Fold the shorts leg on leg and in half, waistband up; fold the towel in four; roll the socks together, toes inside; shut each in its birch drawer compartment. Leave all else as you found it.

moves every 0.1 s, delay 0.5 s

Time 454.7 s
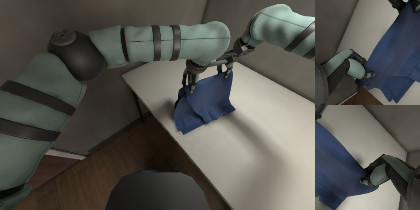C558 R575579341518592465460539583007t512522605i518542605m502542607e617531275 L536579320510592462523461411003t513473605i518457606m501457606e463528297 E500542

R504477489501499501500 L505479487502500500500
R504478489502499501500 L505478487502501500500
R504479489502499501500 L505479487502502501500
R505479489 L505480488502501501500
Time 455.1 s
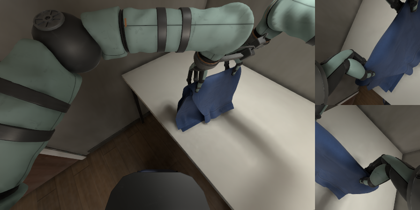C558 R578570337517594469457535583007t512522605i518542605m502542607e620527270 L538571315509593465523464409003t513473605i518457606m501457606e466521295 E500542

R505480489502500501500 L505480488502501500500
R504481489502500501500 L504480488502502500500
R504481490501499501500 L504481489502501500500
R504482490501499501500 L504483489502501500500
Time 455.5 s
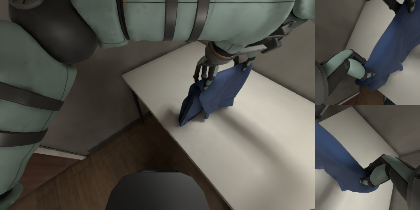C558 R580562333516595472455532583007t512522605i518542606m502542607e623524265 L541562310507595468522467408003t513473605i518457606m501457606e468514292 E500542

R504483490502500501500 L504484489502501500500
R505483491 L504483490502501501500
R504484491501500500500 L504484490502501501500
R504485491501499500500 L504485491502501500500e506497495
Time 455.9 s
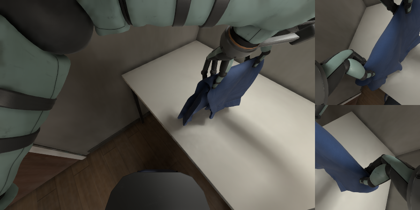C557 R582554329514596474454530584007t512522605i518542606m502543607e625521260 L544554306507596471520471407003t513473605i518457606m501457606e470508288 E500542

R502490494501499500500e501496495 L502490494
hold
hold
hold
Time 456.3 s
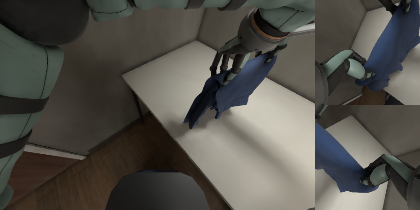C557 R584547325513596476454527585007t512523605i518542606m502543607e626519256 L546548302505596474519474405003t513472605i518457606m501457606e473503285 E500542

hold
hold
R499497498 L498498498
hold
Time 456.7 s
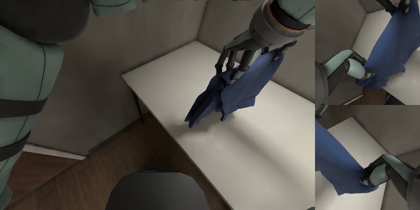C557 R585546324513596477453526584007t512523605i518542606m502543607e626518255 L547546301505597475519474405003t513472605i518457606m501457606e474503284 E500542

L498498498
hold
hold
hold
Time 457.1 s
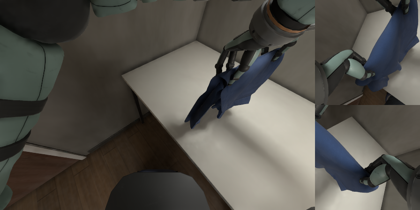C557 R585546324513596477453526584007t512523605i518542606m502543607e626518254 L547546301505597475519474405003t513472605i518457606m501457606e474503284 E500542

hold
hold
hold
hold
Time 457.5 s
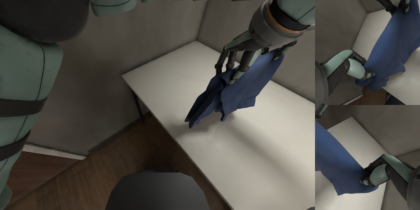C557 R585546324513596477453526584007t512523605i518542606m502543607e626518254 L547546300505597475519474405003t513472605i518457606m501457606e474503284 E500542

hold
B500499497
B500498491
B499496484
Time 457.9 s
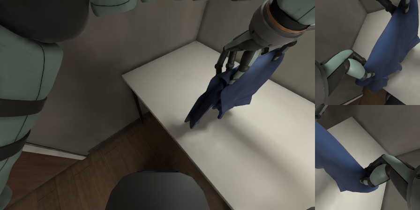C557 R585546324513596477453526584007t512523605i518542606m502543607e626518254 L547546300505597475519474405003t513472605i518457606m501457606e474503284 E500542

B499494478
B499493471
B499491464
B498490459
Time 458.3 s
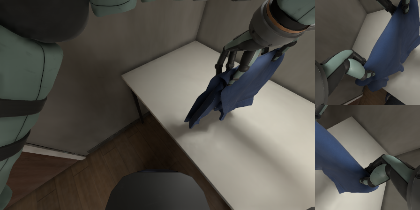C557 R585546324514596477453526584007t512523605i518542606m502543607e627518254 L547546300505597475519474405003t513472605i518457606m501457606e474503284 E500542

B498489453
B498487447
B498485442
B497484437
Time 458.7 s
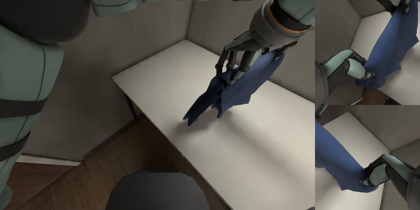C557 R585546324513596477453526584007t512523605i518542606m502543607e627518254 L547546300505597475519474405003t513472605i518457606m501457606e474503284 E500542

B497484433
B497483429
B497482426
B496481423
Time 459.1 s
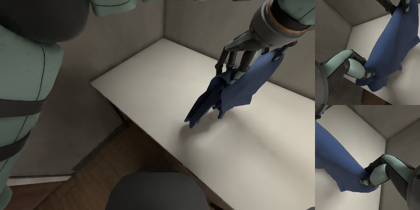C557 R585546324513596477453526584007t511523605i518542606m502543607e627518254 L547546300505597475519474405003t514472605i518457606m501457606e474503284 E500542

Rm502485491 B496480421
B496480419
B496480418
B496480418
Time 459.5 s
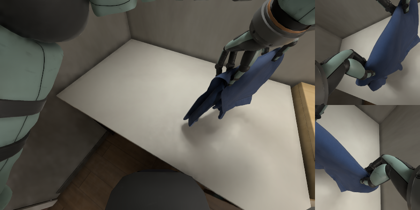C557 R585546324513596477453526584007t510523604i518542606m502543607e627518254 L547546300505597475519474405002t514472605i518457606m501457606e474503284 E500542

Rm501484491 L497497498 B497480417
B497480417
Rt508535485 B496480419
B496480421
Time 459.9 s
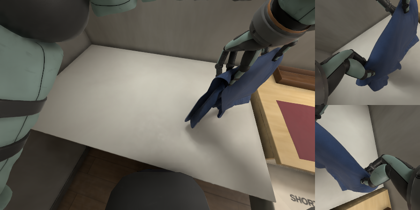C557 R585546324513596477453526584007t509523604i519542605m504543607e626518254 L547546300505597475519474405002t515472605i518457606m501457606e473503284 E500542

B496481422
B496482425
B497482428
R499497499500500500500 B497483432
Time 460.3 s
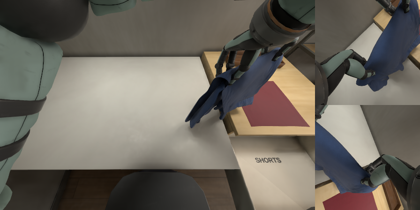C558 R585546324513596477453526584006t508523604i518541605m503543607e626518254 L547546300505597475519474405002t515472605i518456606m501457606e474503284 E500542

B497485437
R499497499 B498486441
B498487446
B498488451
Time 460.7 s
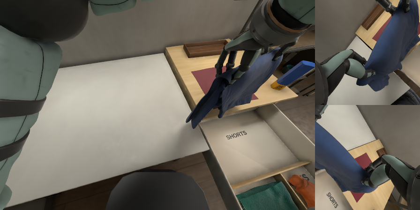C557 R585546324513597477453526584006t507523604i518541605m503543607e626518254 L547546300505597475519474405002t516471605i518456606m501458606e473503284 E500542

B498489457
B499491463
B499492469
B499494476
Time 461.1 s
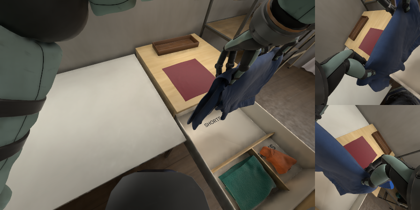C557 R585546324513597477453526584006t506523604i518541605m503543607e626518254 L546546300505597475519474405002t516471605i518456606m501458606e473503284 E500542

B499496483
B500497489
hold
hold
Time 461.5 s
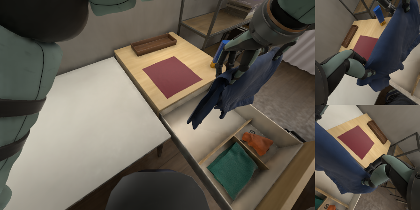C557 R585546324513597477453526584006t506523604i518541605m503543607e626518254 L546546301505597475519474405002t516471605i518456606m501458606e473503284 E500542

hold
hold
hold
hold
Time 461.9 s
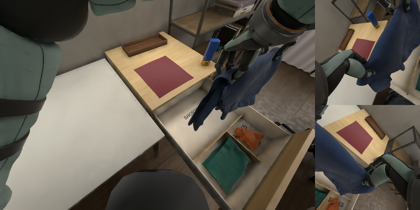C557 R585546324513597477453526584006t506523604i518541605m503543607e626518255 L546546301505597475519474405002t516471605i518456606m501458606e473503284 E500542

hold
hold
R498498499 L498498499
hold
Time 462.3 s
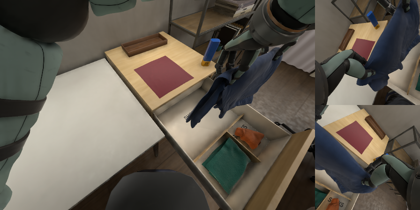C557 R585546324513597477453526584006t506523604i518541605m503543607e626518254 L547546301505597475519474405002t516471605i518456606m501458606e474503284 E500542

hold
R500497499
hold
hold
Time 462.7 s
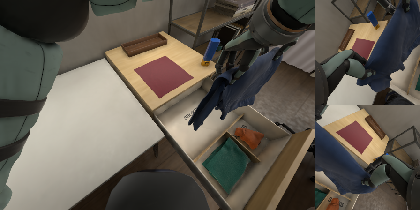C557 R585546324513597477453526584006t506523604i518540605m503543607e626518254 L547546301505597475519474405002t516471605i518456606m501458606e474503284 E500542

hold
hold
hold
hold
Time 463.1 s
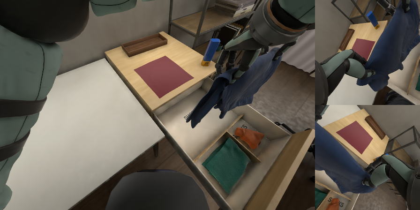C557 R585546324513597477453526584006t506523604i518540605m503543607e626518254 L547546301505597475519474405002t516471605i518456606m501458606e474503284 E500542

hold
hold
hold
hold
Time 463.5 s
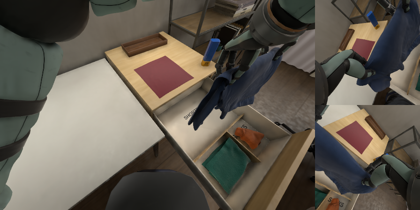C557 R585546324513597477453526584006t506523604i518540605m503543607e626518254 L547546301505597475519474405002t516471605i518456606m501458606e474503284 E500542

hold
hold
hold
hold
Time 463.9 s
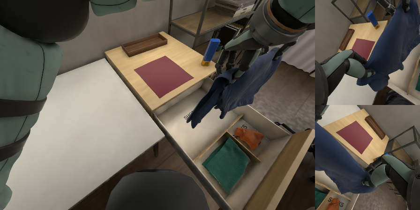C557 R585546324513597477453526584006t506523604i518540605m503543607e626518254 L547546301505597475519474405002t516471605i518456606m501458606e474503284 E500542

hold
hold
hold
hold
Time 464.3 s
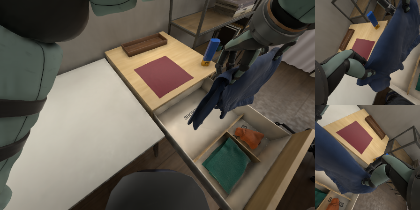C557 R585546324513597477453526584006t506523604i518540605m503543607e626518254 L547546301505597475519474405002t516471605i518456606m501458606e474503284 E500542

hold
hold
hold
hold
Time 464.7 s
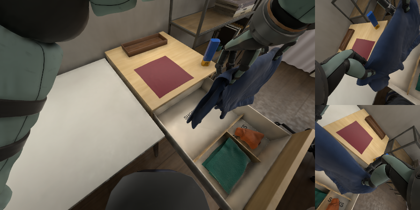C557 R585546324513597477453526584006t506523604i518540605m503543607e626518254 L547546301505597475519474405002t516471605i518456606m501458606e474503284 E500542

hold
hold
hold
B494495500
B485488500
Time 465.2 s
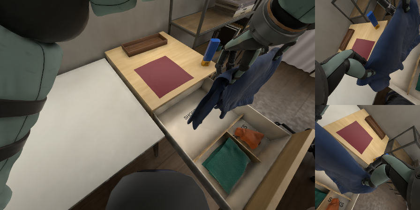C557 R585546324513597477453526584006t506523604i518540605m503543607e626518254 L547546301505597475519474405002t516471605i518456606m501458606e474503284 E500542

B478482500
B478482500
B487490500
hold
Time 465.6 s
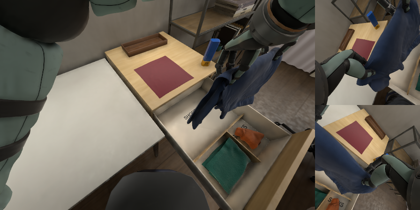C558 R585546324513596477453527584006t506523604i518540605m503543607e627518253 L547546300506597474519474405002t516471605i518456606m501458606e475503283 E500542

hold
hold
hold
hold
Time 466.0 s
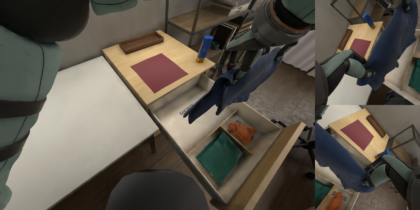C557 R585545324512597478453525585006t506523604i518540605m503543607e624519257 L547546301504597476519475405002t516471605i518456606m501458606e472503287 E500542

hold
hold
hold
hold
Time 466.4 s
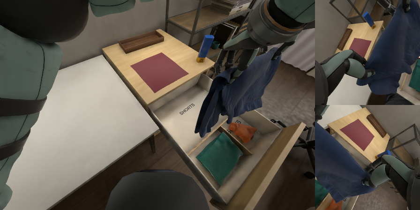C558 R585546324513596477453527584005t506523604i518540605m503543607e627518253 L547546300506596474519474405002t516471605i518456606m501458606e475503283 E500542

R499498499
hold
hold
hold
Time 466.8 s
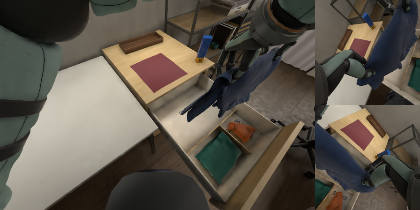C557 R585546324513597477453526584005t506523604i518540605m503543607e626518255 L547546301505597475519474405002t516471605i518456606m501458606e474503284 E500542

hold
hold
hold
L499498498
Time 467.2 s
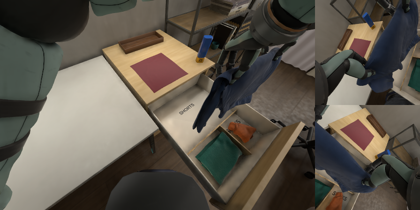C557 R585546324513597477453526584005t506523604i518540605m503543607e626518254 L547546301505597475519474405002t516471605i518456606m501458606e474503284 E500542

hold
hold
R499505501 L499506500
R499512502499499500500 L500513500499499500500
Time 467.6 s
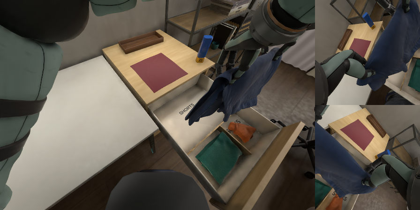C557 R585546324513596477453526584005t506523604i518540605m503543607e626518254 L547546301505597475519474405002t516471605i518456606m501458606e474503284 E500542

R499515502 L500516500
R499515502499499499500 L500516501499499499500
R499516502 L500516500498499499500
R499517501499499499500 L501517500
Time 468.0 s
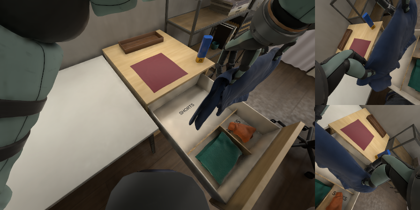C557 R585547324513597477453526584005t506523604i518540605m503543607e626519255 L547547301505597475519474405002t516471605i518456606m501458606e474504285 E500542

R500518501498499499500 L501519500499500500500
R500518501 L501519500499499499500
R500519501499499500500 L501520501498499499500
R500520501499498499500 L500520501
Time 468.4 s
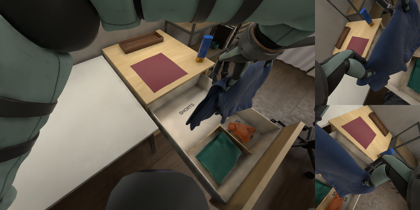C557 R585555326514596476452528583005t505523604i518540605m503543607e627521255 L548555301506596472520472406002t516471605i518456606m501458606e474508286 E500542

R500520501499498499500 L501521500499499500500e504519505
R501520501499499499500 L501520500498498499500
R502520500498499499500 L501520500498498499500
R501520499498499499500 L502520499498498499500
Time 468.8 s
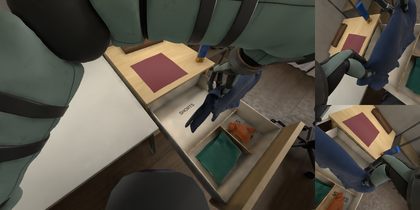C557 R585564326515595474451530582005t505523604i518540605m503543607e627523256 L549564302507595470521470407002t516471605i518456606m501458606e475513289 E500542

R501519499498499499500 L503520498498498499500
R502519499498498499500 L503519497499498499500
R503517498499498499500 L503517496499498499500
R503516497499499499500 L504516495498497499500
